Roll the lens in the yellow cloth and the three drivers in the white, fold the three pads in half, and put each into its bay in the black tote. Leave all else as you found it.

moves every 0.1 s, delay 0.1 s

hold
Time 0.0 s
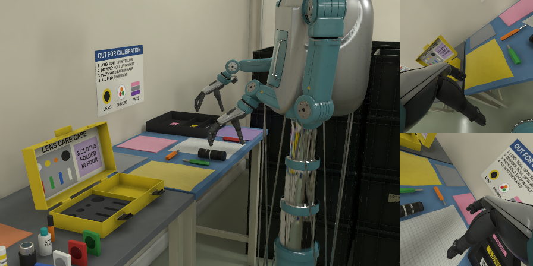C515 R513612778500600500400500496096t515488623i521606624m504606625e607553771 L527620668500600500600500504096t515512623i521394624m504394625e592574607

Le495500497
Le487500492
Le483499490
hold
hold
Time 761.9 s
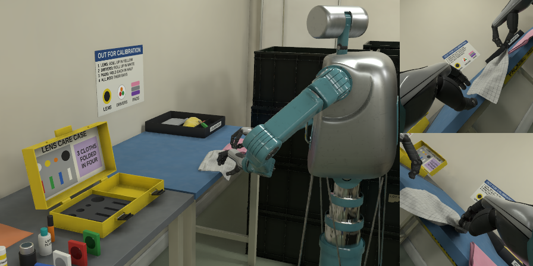C515 R542647742437578502422437503000t513550620i523549623m503557625e648612785 L528653689452571552548570448034t515478624i521428625m504428625e550599590

R498489501500502497500e492493506
R498489500500502497500e492493505
R498489500500502497500e493494504
R498489500e493495503
R498490500500501498500
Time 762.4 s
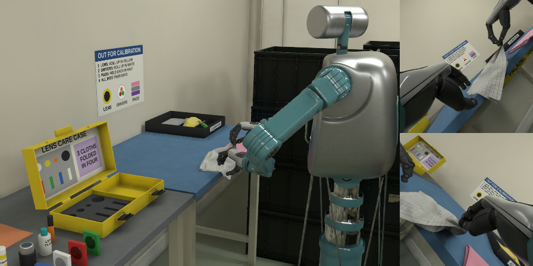C515 R541642742442581504419442506000t513550620i523549623m503557625e644609787 L528653689452571552548570448034t515478624i521428625m504428625e550599590

R498490501500502497500
R497490501500502497500
R496490501500502497500
R496490502499502497500
R495489502499502497500
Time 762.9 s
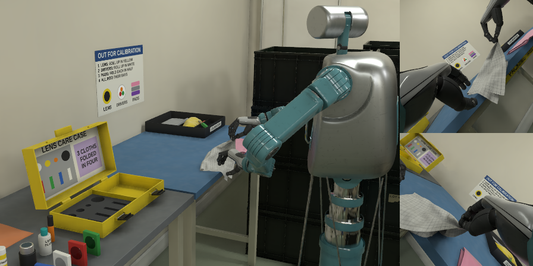C515 R540637743446584506416446508000t513550620i523549623m503557625e640606788 L528653689452571552548570448034t515478624i521428625m504428625e550599590

R495490502500502497500
R494490502500502498500
R494490502500502498500
R494490503500501497500
R495492503499501497500
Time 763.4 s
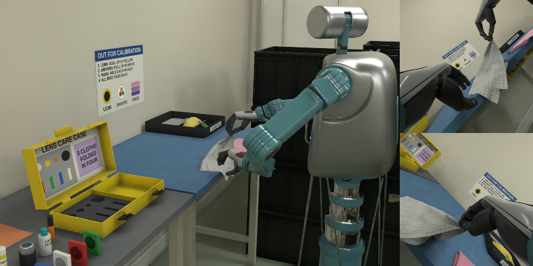C515 R537631744450586507414450512000t513550620i523549623m503557625e635604789 L528653689452571552548570448034t515478624i521428625m504428625e550599590

R496493502499501498500
R497494501500501499500
R497495501500501499500
hold
hold
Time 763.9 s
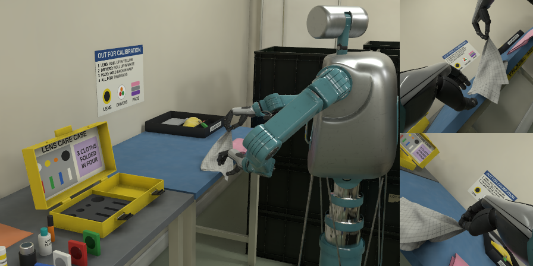C515 R535628745453588507413453514000t514550620i523549623m503557625e632602789 L528653689452571552548570448034t515478624i521428625m504428625e550599590

hold
hold
R500500500
hold
hold
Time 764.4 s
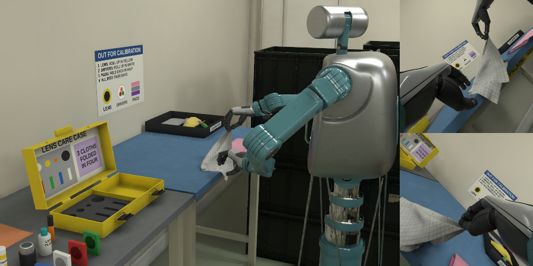C515 R535627745454588507413453514000t514550620i523549623m503557625e632602789 L528653689452571552548570448034t515478624i521428625m504428625e550599590

hold
L503501502501499501500t500501500i500499500m500499500
L505502504502499502500t500503500i500498500m500498500
L506503506503498503500
L507503507503498503500t500503500i500497500m500498500
L508504508503498503500t500503500i500497500m500497500
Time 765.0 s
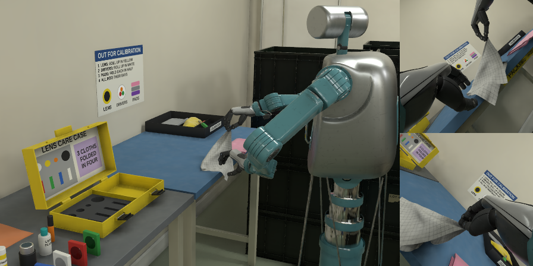C515 R535627745454588507413453514000t514550620i523549623m503557625e632602789 L530654691450568553547573451038t515480624i521427625m504427625e551602592

L509504509504498504500
L509505510504498504500t500503500i500497500m500497500e504513515
L509505511504498504500e504512516
L508505511503498504500t500503500i500497500m500497500
L507504510503498504500
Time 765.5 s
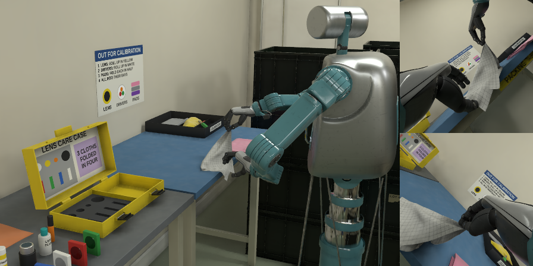C515 R535627745454588507413453514000t514550620i523549623m503557625e632602789 L534656696443561555544579458046t515483624i521423625m504423625e554608599

L506504511503498504500t500503500i500497500m500497500
L505505512504498503500
L506506512504498503500t500503500i500498500m500497500
L506506512503497504500i500498500
L506506513503497504500t500503500i500498500m500498500
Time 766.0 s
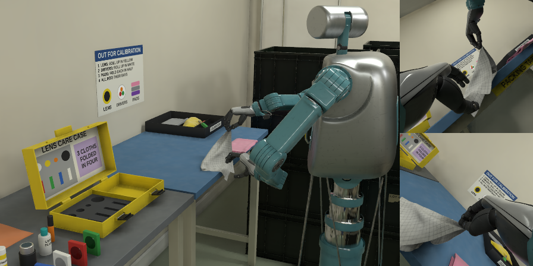C515 R535627745454588507413453514000t514550620i523549623m503557625e632602789 L537658702437553557540585465053t515487624i521419625m504419625e558615607

L505505513503498504500i500498500m500498500
L504505512503498504500i500498500
L504505511503498503500t501502500
L503503509m500499500
L502502508501499501500
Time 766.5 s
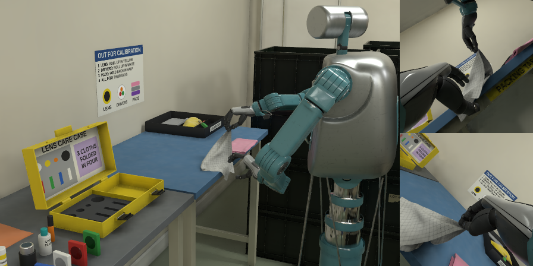C515 R535627745454588507413453514000t514550620i523549623m503557625e632602789 L539661709431545557535589472058t515490624i521416625m504416625e564621617

L500501506
L499500505
L496500505
L494500506
L494500506
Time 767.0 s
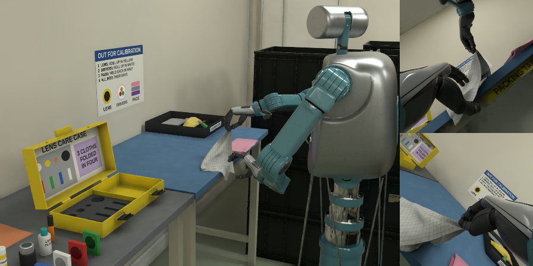C515 R535627745454588507413453514000t514550620i523549623m503557625e632602789 L539661712430544557534590473060t515491624i521416625m504416625e565622620

L494500505e496497506
L495500503
L497500502t500499500
L499500501
L499499500499500500500t500498500i500502500m500502500
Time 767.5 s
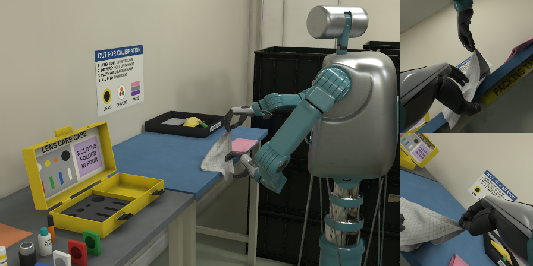C515 R535627745454588507413453514000t514550620i523549623m503557625e632602789 L536661714430544557534590473060t515491624i521416625m504416625e564621623

L499498500499500499500t500496500i500503500m500501500
L500497500499500499500t500498500i500502500m500502500
L500497500499500498500t500497500i500502500
L499497500498500498500t500491500i500506500m500504500
L500496500498500498500t500496500i500505500m500505500
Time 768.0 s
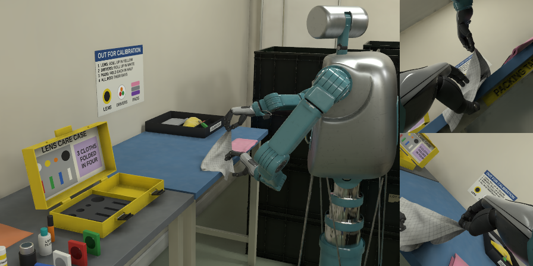C515 R535627745454588507413453514000t514550620i523549623m503557625e632602789 L536660715431546556536589471055t516488624i521419625m504418625e563620622

L500496500498500498500t500496500i500505500m500505500
L499496499498500498500t499498500i500504500m500505500
L499496499498500498500t499497500i500505500m500505500
L499496500498500498500t500496500m500505500
L500497500499500497500m500501500
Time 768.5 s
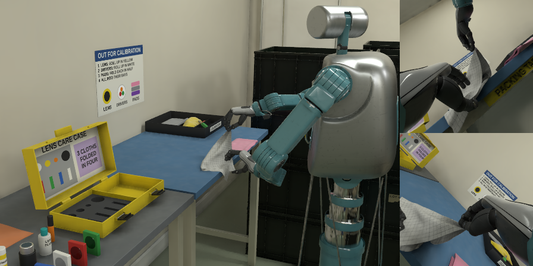C515 R535627745454588507413453514000t514550620i523549623m503557625e632602789 L536658714433551554539586468040t515481624i521427625m504425625e561619619

L500497500499500498500t501488498i500508499m500504499
L500497499498500498500t500497500i500505500m500504500
L500498499498500498500t500497500m500504500
L500498499499500498500t499499501i500501501m500504501
L500498500499500498500t499500500i500501500m500500501
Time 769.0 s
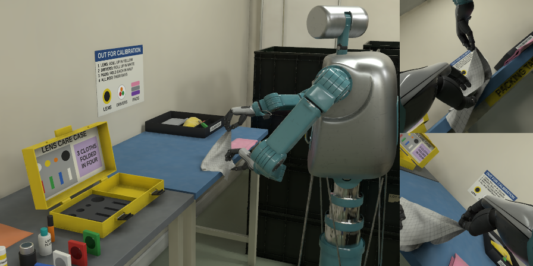C515 R535627745454588507413453514000t514550620i523549623m503557625e632602789 L536657714435555552543583465027t515474624i521433625m504431625e560618617

L500498500t500492498i500506498m500503499
Lt500498500i500502500m500501500
Lt501494499i500504499m500503499
Lt501491498i500506499m500504499
Lt500502500i500498500m500501500
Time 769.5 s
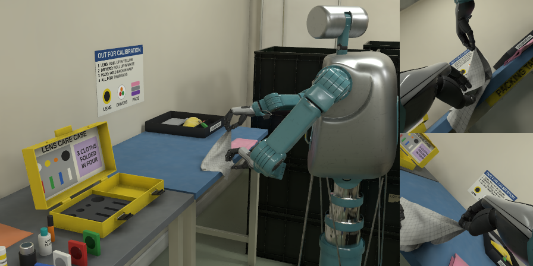C515 R535627745454588507413453514000t514550620i523549623m503557625e632602789 L536656714436557552545582464019t515469624i521437625m504434625e559617617

Lt499505501
Lt499507502
hold
hold
Lt500499500m500501500
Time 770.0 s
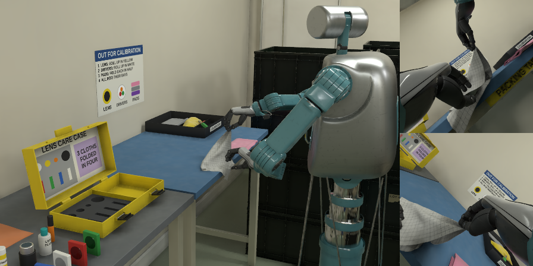C515 R535627745454588507413453514000t514550620i523549623m503557625e632602789 L536656714436557552544582464022t515472624i521435625m504435625e559617617

L500500499499500499500t501496499
L499500499t501489497i500505499m500503499
L499499499t500496500i500503500m500504500
L499499499i500503501m500504501
Lt500501502i500502501m500504501
L499499499t500498501i500504500m500505500
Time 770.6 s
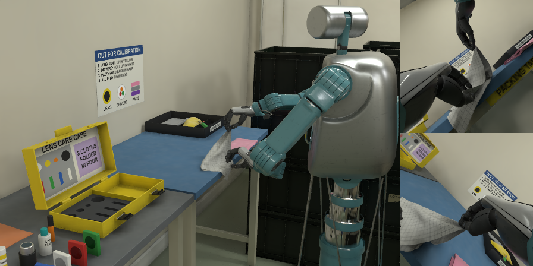C515 R535627745454588507413453514000t514550620i523549623m503557625e632602789 L536656713437558551545581464012t515466624i521438625m504439625e559617616

Lt500498499i500503499m500502499
L500500499499500499500t501488496i499509497m500505498
L500500499t500495500i500504500m500505500
Lt500499501m500504501
Lt499500501i500501501m500504500
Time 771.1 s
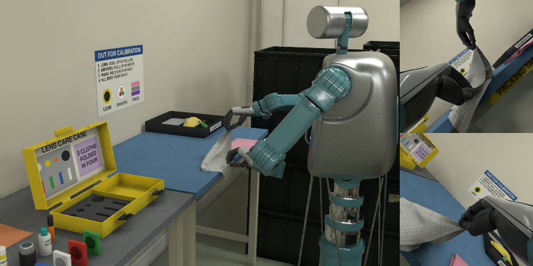C515 R535627745454588507413453514000t514550620i523549623m503557625e632602789 L535656713437559551546581463000t516459623i521445624m504445625e558617615

Lt500497500i500504500m500505500
Li500504500m500505500
Lt500495500i500505500m500505500
Lt500496500i500506499
Lt500495498
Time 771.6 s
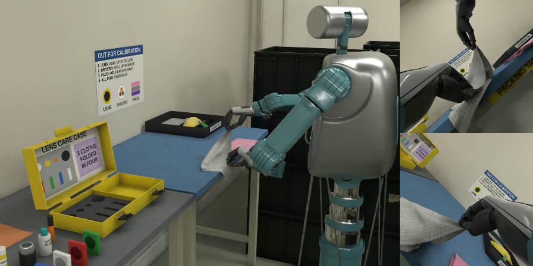C515 R535627745454588507413453514000t514550620i523549623m503557625e632602789 L535656713437559551546581463000t515461625i521446626m504450626e558617615

Lt501483494i499512495m501507496
Lt503472488i498518492m501511494
Lt504467485i497521490m501512493
hold
hold
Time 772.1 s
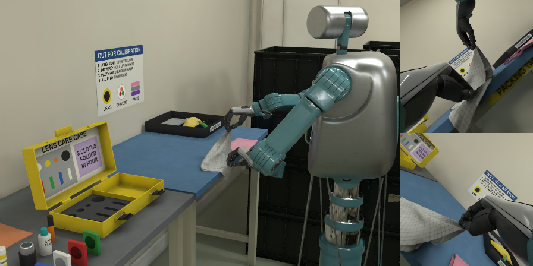C515 R535627745454588507413453514000t514550620i523549623m503557625e632602789 L535656713437559551546581463000t515460625i520448626m504452626e558617615

hold
Lt503469485
hold
L499498499
L499495499
L498493498499500499500
R500501500 L497492497498499498500
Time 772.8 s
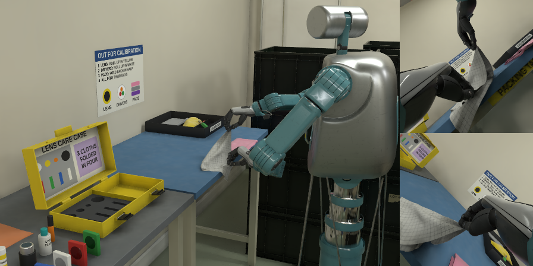C515 R535627745454588507413453514000t514550620i523549623m503557625e632602789 L535655713437559551546581463000t515460625i521448626m506452626e558616615

L496491496498499498500
L496490496498499498500e493492495
L495489496498499497500
R500501500 L495489495498499497500
L495489495498499497500
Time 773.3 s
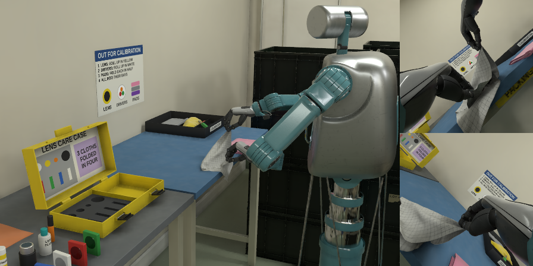C515 R535628745454588507413453514000t514550620i523549623m503557625e632602789 L533650710439563548550577461000t515459625i521448626m506452626e555613612

L495490496498499497500
L493489495498498497500
L493489494498498497500
R499500500500501500500 L492490493497499497500
L492489492497499496500
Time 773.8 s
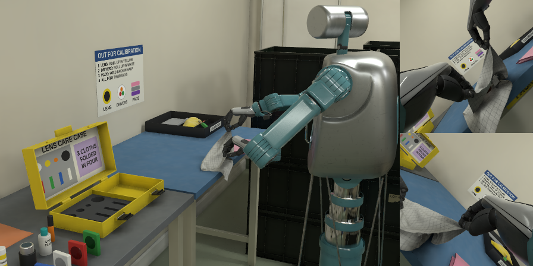C515 R535628745454588507413453514000t514550620i523549623m503557625e632602789 L530644707442569543555573459000t516460625i521448626m506452626e552610608

R499501501 L491488491497498495500
R499501501500501499500 L490489491497498495500e491487493
R498500501 L488489491496498496500
R497499501500501500500 L488489491496498495500
R498500501500501500500 L489490492497498495500
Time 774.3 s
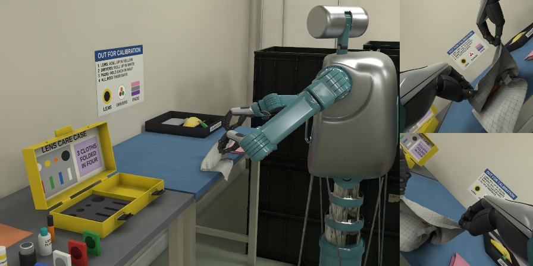C515 R534628745455589508413454515000t514550620i523549623m503557625e631602788 L525639703446576537562565457000t516459625i521448626m506452626e548603604

R498500501 L490490494497499495500
R498500501500501499500 L489491495497499495500
R497500501 L489492496497499496500
R497500501500501499500 L490492497497498496500
R497499502 L490493499497498496500
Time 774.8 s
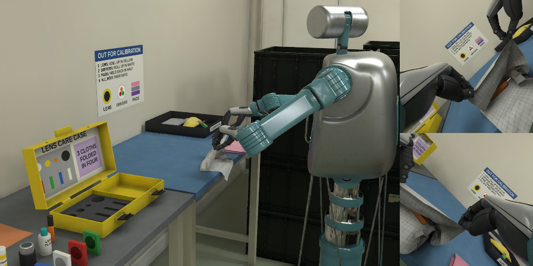C515 R533628746455589508412455517000t514550620i523549623m503557625e630603788 L520634699453582532569557455000t516459625i522448626m506452626e545597601

R496498503500501499500 L490493499497499496500
R495498503500501499500e494495502 L489493499497499496500
R495498504500501498500i496488494 L489493499497499496500
R495498505500501498500 L489494500497499496500
R494497505500501498500m501491496 L488494500497499497500e494488503
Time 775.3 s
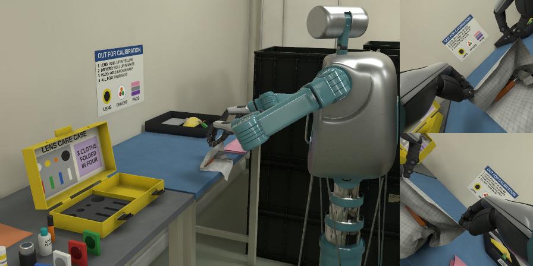C515 R530628746457590508412457518000t515550620i524549623m503557625e627601788 L515630699459587527574549453000t516459625i522448626m506452626e542593602

R494497505500501497500 L488494500497499497500
R493497505500501497500t503515492 L488495500497499496500
R493498506500501497500m501491496 L488495500497499496500
R493498506500501497500 L487496500497499496500
R492498507500501497500 L487497501497498496500
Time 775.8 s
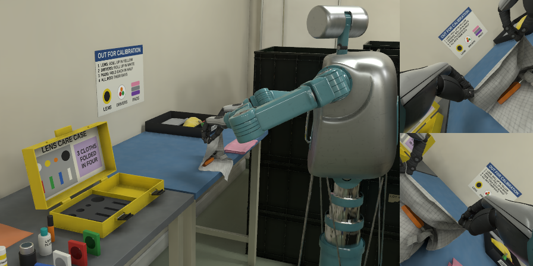C515 R527626747462592508410461519000t515551620i524549624m503556625e623599787 L510627700465591522577542452000t516459625i522448626m506452626e539588604

R492498507500502497500 L487498501497498497500
R492499507500502497500i495487494 L488499502497499497500
R492500507500502496500 L487500502497499496500
R491500507499502496500 L486500503497499495500
R489500507499502495500t502514493i494490495 L486500504496498495500
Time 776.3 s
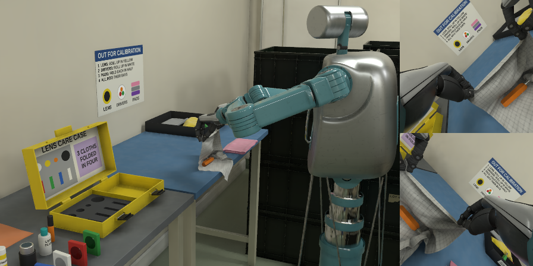C515 R523626749467594508408466521000t517553619i526547623m503555625e619597786 L504626702472594518581534451000t516459625i522448626m506452626e537585607

R488500508499502494500 L485500504496498495500
R488500508499502493500 L485500504496499494500e495490512
R487500507499502493500m501492496 L484501505496499494500e496491512
R487501507499502493500 L484501504496499495500e497492513
R488501508499502494500 L485501504497499495500e497493513
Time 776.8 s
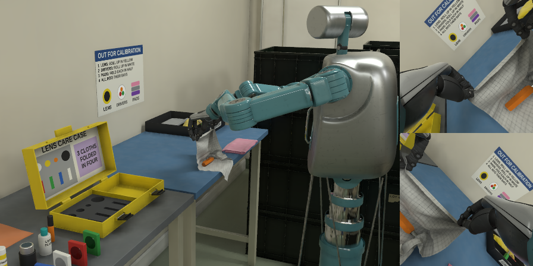C515 R517626752478597506406477525000t517553619i526547623m503555625e612594783 L497626705482598511584521451000t516459625i522448626m506452626e535581614

R489500507499502494500 L487502504497498495500
R490501507499502494500 L488502503497498496500
R492500506499502496500 L490501502497499497500
R495500504499502497500 L492501501
R497500504 L495501500499500499500
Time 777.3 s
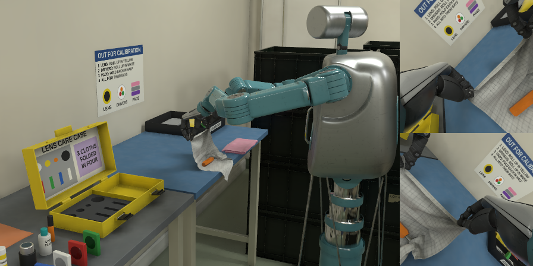C515 R511626754488599503405488528000t517553619i526547623m504555625e605591779 L491626707490599506587512451000t516459625i522448626m506452626e534578621

R499500503500500499500
hold
hold
hold
hold
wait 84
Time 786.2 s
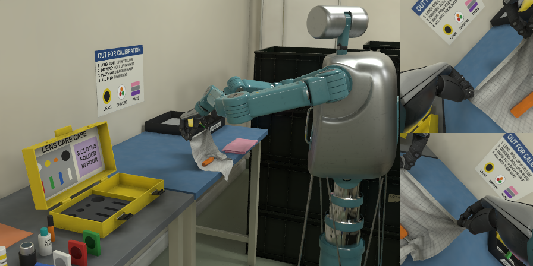C515 R510626755490599503405490529000t517553619i526547623m504555625e604590778 L491626708491599506587510451000t516459625i522448626m506452626e534578621

hold
hold
hold
hold
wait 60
R499502502 L498502499499499500500
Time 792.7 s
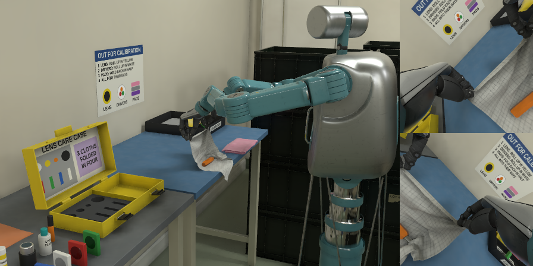C515 R510626755490599503405490529000t517554619i526547623m504555625e604590778 L491626708491599506587510451000t516459625i522448626m506452626e534578621

R498503502500501499500 L497504500
R497505501500500498500 L496506501499499499500
R496506501500500498500 L496507501498500499500
R496506501 L497507502498500499500
R496507501500500499500 L497507502499500499500
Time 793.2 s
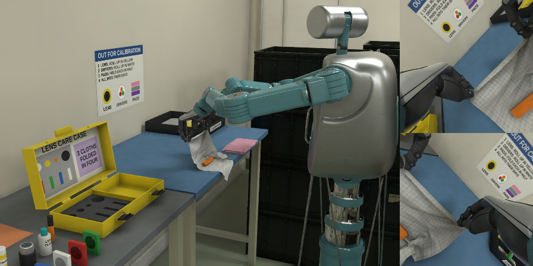C515 R509629755492600502405492529000t517554619i526547623m504555625e603590777 L489628708493600504587508451000t516459625i522448626m506452626e534578623

R496508500500500498500 L497508502499500499500
R496508500 L496509501499500498500
R496509501499500499500 L496510501
R497511502499500499500 L497510502500500499500
R497511502499500499500 L497511502499500499500
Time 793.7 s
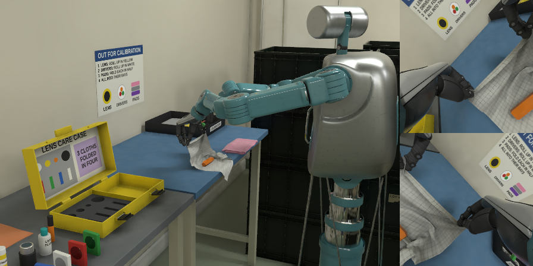C515 R507633755495600501405495529000t517554619i526547623m504555625e601591774 L488633709496600503587505451000t516459625i522448626m506452626e535579627

R496512501500500499500 L496512501499500499500
R496512501500500498500 L496513501499500499500
R496513501 L496513501
R496512501500500499500e496499496 L496513501500500499500
R496512502500500499500 L496512502500500499500
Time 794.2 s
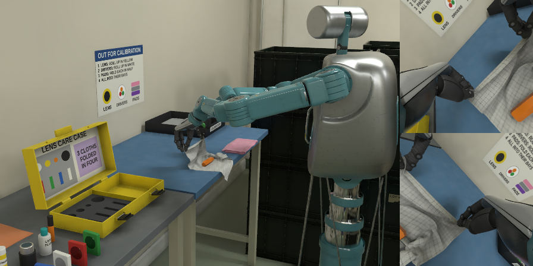C515 R505640756498600501404498529000t517554619i526547623m504555625e599592771 L486640710498600501587503451000t516459625i522448626m506452626e536582630

R496511502 L496511501499500499500
R497512501499500499500 L497511501499500499500
R498510501 L498510501
R498508501 L498509501
R498507501 L498507500500500499500
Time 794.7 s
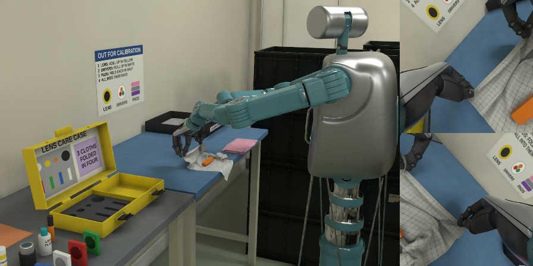C515 R503646756499600500404499529000t517554619i526547623m504555625e598592769 L484646711499600500587501451000t516459625i522448626m506452626e537584633

R499505500500500499500 L499505500
R500503500 L499502500
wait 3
L500500500
hold
hold
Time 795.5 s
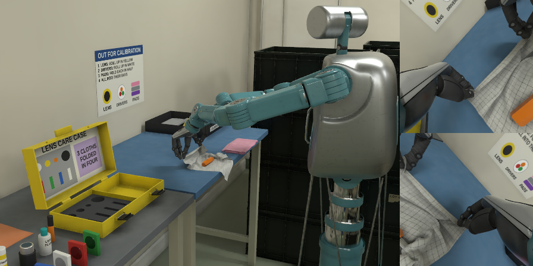C515 R503647756500600500404500529000t517554619i526547623m504555625e597593767 L484647711500600500587500451000t516459625i522448626m506452626e538585635

hold
B506500500
B520500500
R498501501 B534500500
B540500500
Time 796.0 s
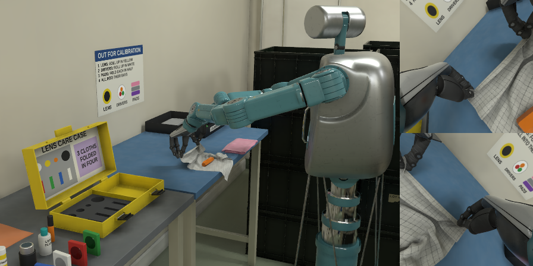C515 R498647758500600500404500529000t517554619i526547623m504555625e594593769 L479647713500600500587500451000t516459625i522448626m506452626e534585636

B537500500
B524500500
hold
hold
hold
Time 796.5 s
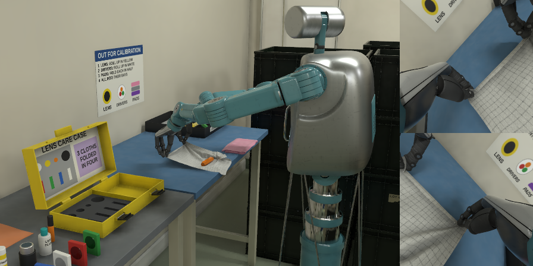C515 R485648764501600500404501529000t517554619i526547623m504555625e579593775 L466648718500600500587500451000t516459625i522448626m506452626e520585642

hold
hold
hold
hold
R500500500 L500500500
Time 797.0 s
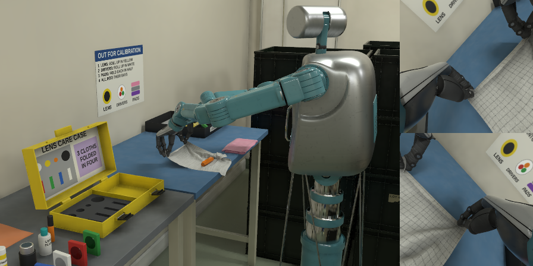C515 R486647764500600500404500529000t517554619i526547623m504555625e580593775 L466647718500600500587500451000t516459625i522448626m506452626e521585642

hold
hold
hold
hold
hold
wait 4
